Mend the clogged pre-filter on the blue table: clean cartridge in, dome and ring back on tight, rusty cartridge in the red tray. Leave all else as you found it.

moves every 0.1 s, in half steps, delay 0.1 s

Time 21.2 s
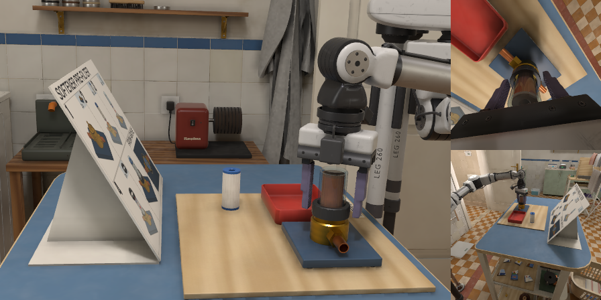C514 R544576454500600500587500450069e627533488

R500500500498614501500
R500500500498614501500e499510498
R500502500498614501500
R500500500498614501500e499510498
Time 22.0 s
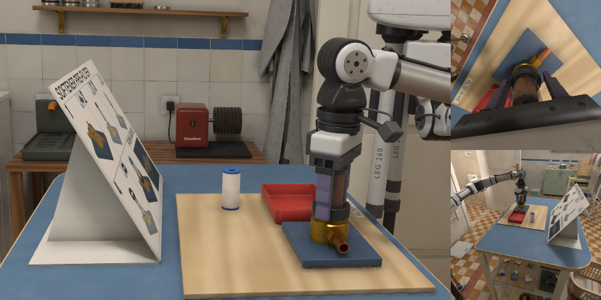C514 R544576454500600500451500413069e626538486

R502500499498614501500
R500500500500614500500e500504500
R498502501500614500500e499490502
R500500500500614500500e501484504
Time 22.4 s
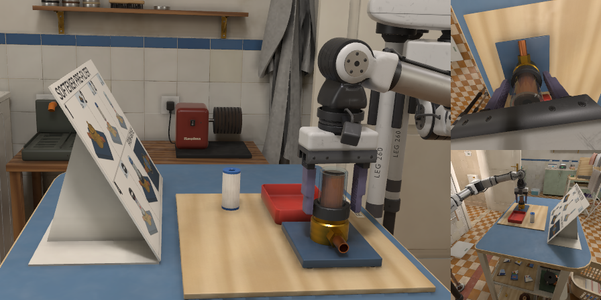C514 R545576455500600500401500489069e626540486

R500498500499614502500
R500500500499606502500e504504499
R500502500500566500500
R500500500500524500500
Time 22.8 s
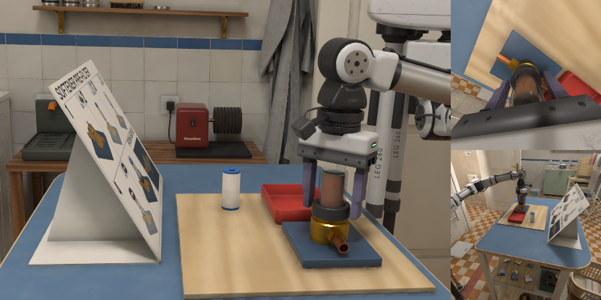C514 R544576455500600500418500557069e627539486

R500500500500504500500
hold
R500500500500500500460
R500498500500500500460
R500500500500500500460
hold
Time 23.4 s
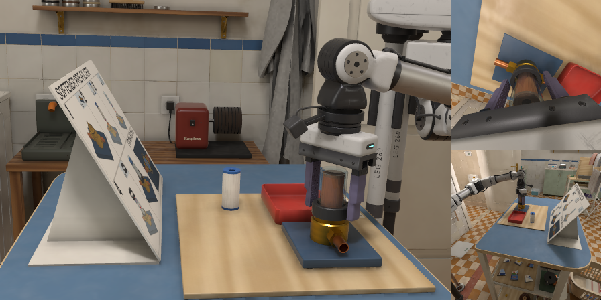C514 R545576455500600500431500573069e627539486

hold
R499500498500500500460
R499500498500492500490
R499500498500454500490
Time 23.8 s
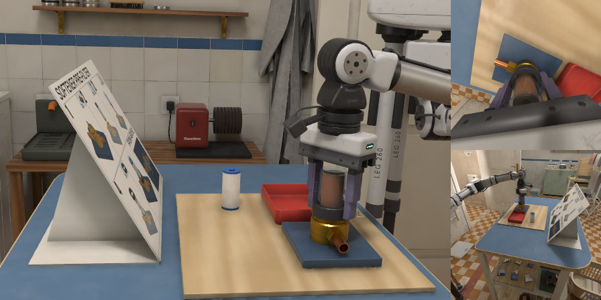C514 R544576455500600500431500573057e626539486

R499498498500412500490e501490502
R501498498500390500500
R501498498502386499500e503486503
R501498498502386499500
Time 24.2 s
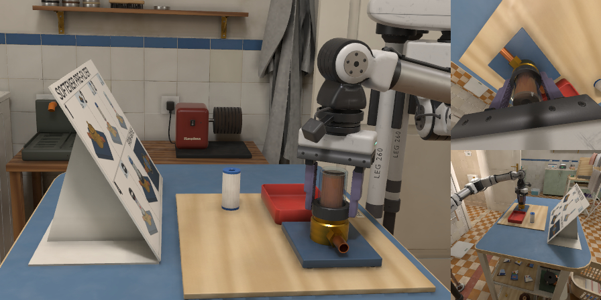C514 R544576455500600500404500529057e627538486

R501498498502386499500e503488503
R501498498499386498500
R501498498501386498500e502482506
R502498499501386498500
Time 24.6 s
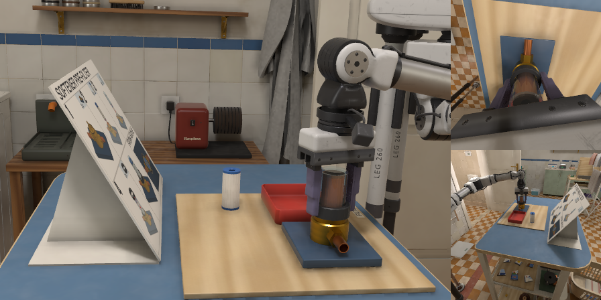C514 R544576455499600500414500450057e627536487

R502498499501386498500e497482505
R502498499501386498500
R502498499503386497500e498482507
R502498499504386499500
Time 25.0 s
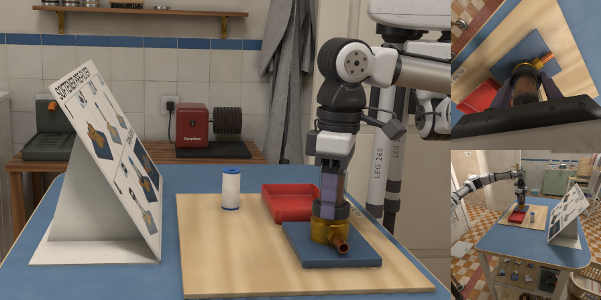C514 R544576455499600499469499405057e628532488

R502498499504386499500e495482505
R502498501504386499500
R502498501504386501500e500482506
R502498501504386501500
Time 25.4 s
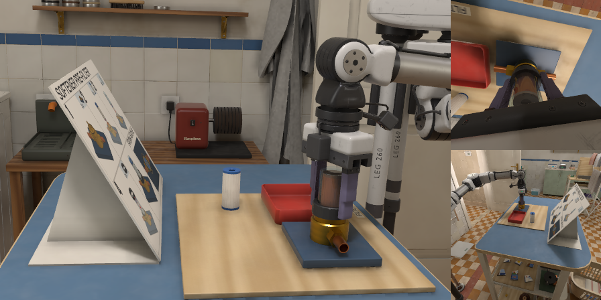C514 R544576454500600499557499418057e627529489

R501498502504386501500e500482506
R501498502504388501500e501494502
R501498502502388501500
R501498502502386501500
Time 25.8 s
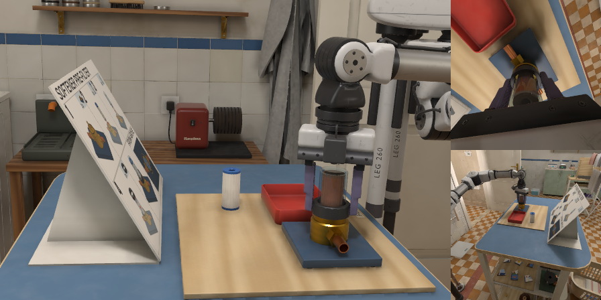C514 R544576454501600499599499487057e627525490

R501496502501386502500e504504499
R501496502501388502500
R501494502501388502500
R500494500501388502500
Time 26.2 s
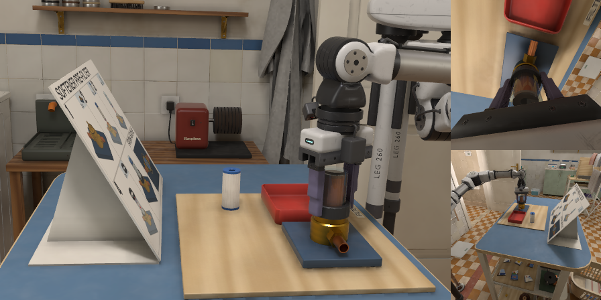C514 R545576454501600500577499564057e627526490

R498494501500394500500
R500498500502432499500
hold
R500500500500496500500
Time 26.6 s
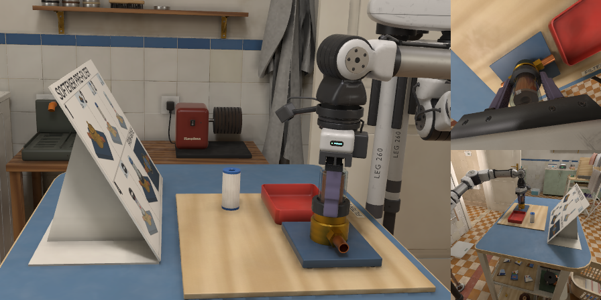C514 R544575454500600500518500598057e627524491

hold
hold
R500480500e498484507
R500456500
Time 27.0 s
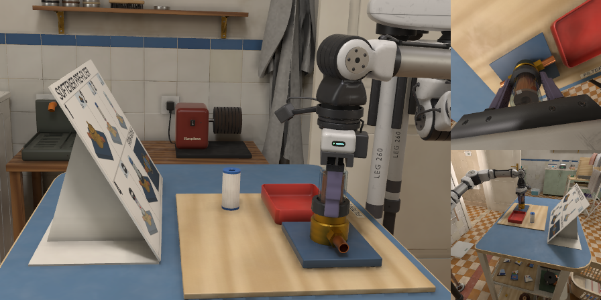C514 R544575454500600500516500599057e627524491

R501438502
R502430499500504500500
R500420500500516500500
R496414501500532500500e476470519
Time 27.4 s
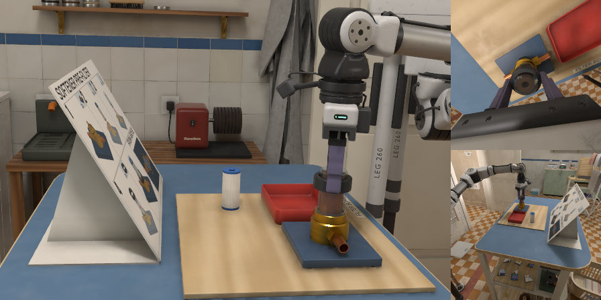C514 R544563454500600500517500598057e625519493

R486418508500556500500
R474432511498574501500
R461472517498582501500
R453514519500582500500e461516500
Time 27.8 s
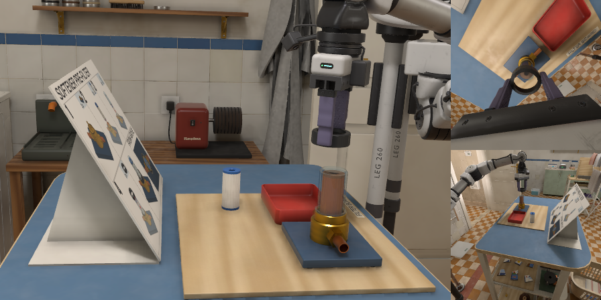C514 R542548455500600500546500589057e618514496

R455540518499584498500e467524494
R460546515498584501500e477528490
R466548513499582502500e484528488
R468550513501582502500e485530490
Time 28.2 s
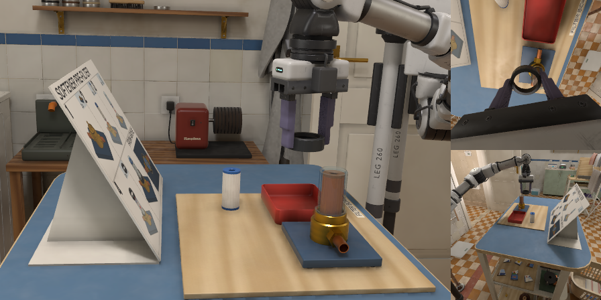C514 R532552459500600500592500539057e611519495

R470550512500584500500e483532490
R470552512498584501500e483532490
R471552514498582501500e485532492
R470554512498582501500e483534492
